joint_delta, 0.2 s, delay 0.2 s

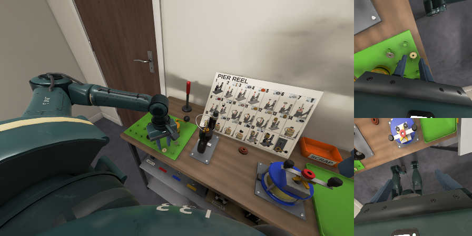R joints 131 45 -94 119 -53 98 -105, 317 -154 317, 0 0 -100, 0 -100 0, 110. L joints 88 76 -103 129 80 -79 -65, 332 301 44, 0 0 -100, -88 48 0, 32. Torso joints 334. Base. Head 37 40. Camera 97 51 484, 61 46 -64, 60 -80 0

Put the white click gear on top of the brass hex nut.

L462486482485455539507500 B500500500 E499500
